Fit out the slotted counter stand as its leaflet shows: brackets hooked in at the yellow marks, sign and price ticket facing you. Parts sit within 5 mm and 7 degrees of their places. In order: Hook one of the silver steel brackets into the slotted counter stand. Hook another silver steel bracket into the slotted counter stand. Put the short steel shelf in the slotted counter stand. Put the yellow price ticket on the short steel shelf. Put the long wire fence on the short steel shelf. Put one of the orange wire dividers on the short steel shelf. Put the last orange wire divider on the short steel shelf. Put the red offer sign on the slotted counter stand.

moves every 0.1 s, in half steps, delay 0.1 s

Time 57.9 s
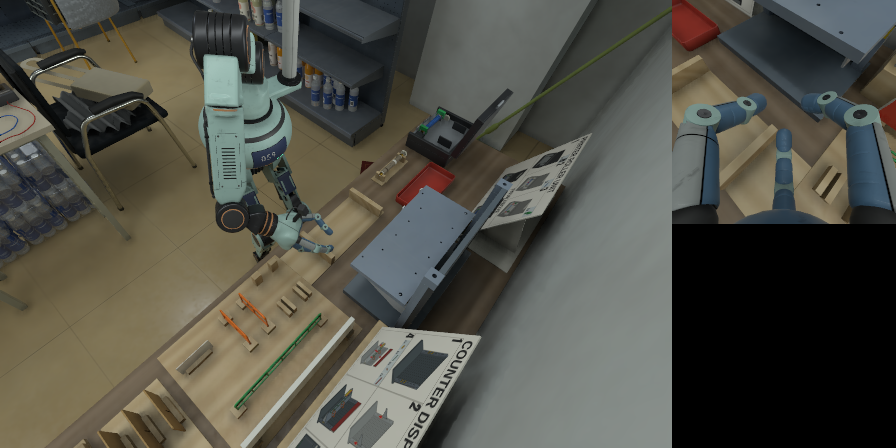C555 R499691369583556503481532407040t500472647i524514646m476514647e450587421

R400504457458472536500
R391500456459470538500
R389496456462472537500
R385492452463472539500
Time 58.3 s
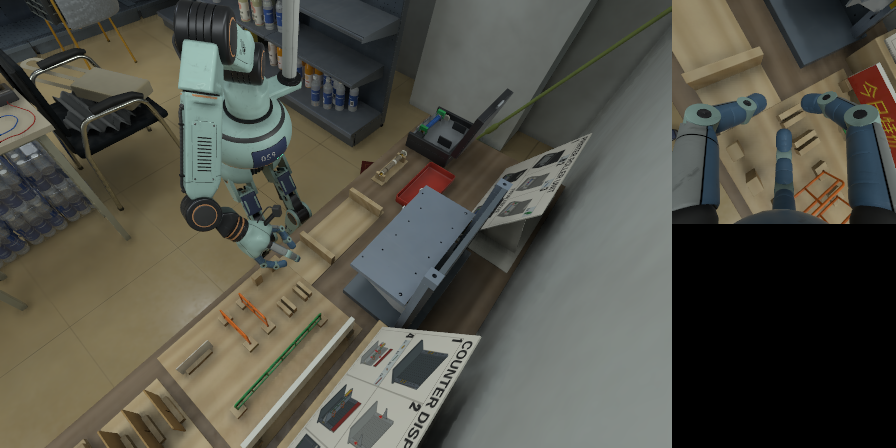C555 R475692359565576499499499400040t500472647i524514646m476514647e443584422

R383488453465472541500
R383482455467472541500
R385476454471474538500
R388472458473474538500
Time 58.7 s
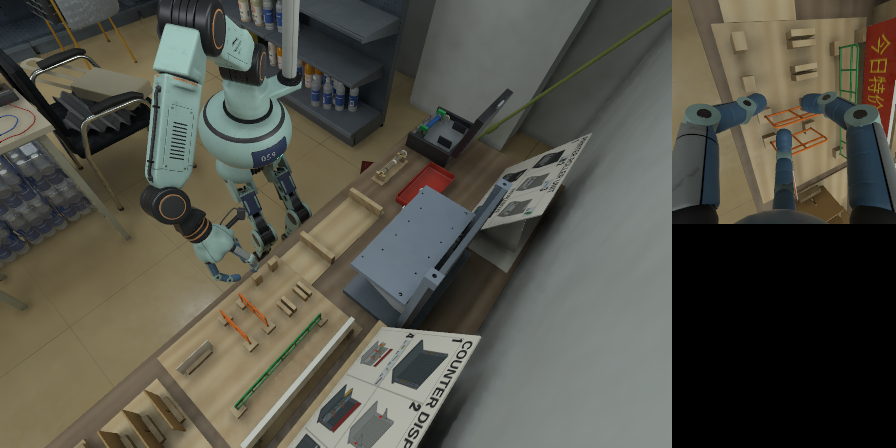C555 R448688349542590489524477406040t500472647i524514646m476514647e437581425

R386468460475474540500
R384462461475476542500
R388462464479476541500
R387466466481476541500
